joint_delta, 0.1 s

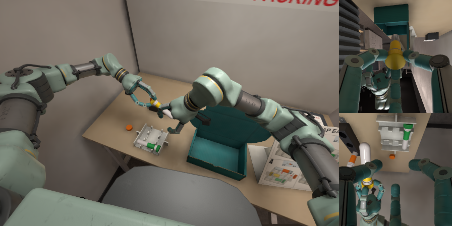R joints 68 16 -66 120 -145 106 100, 413 78 245, 13 48 -87, -80 57 19, 52, tips 0 -34 147, 29 17 147, -30 17 147. L joints 83 46 -98 71 -55 90 -6, 519 179 235, -24 -83 -51, 91 -1 -41, 28, tips 0 23 146, 20 -11 146, -18 -11 146. Torso joints 434. Base. Camera 103 17 666, 63 12 -77, 19 -98 0

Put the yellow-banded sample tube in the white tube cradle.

R525498490433537460386500t500500500i500500500m500500500 L498501501499503502498486t500486494i483512491m519510489 B500500500
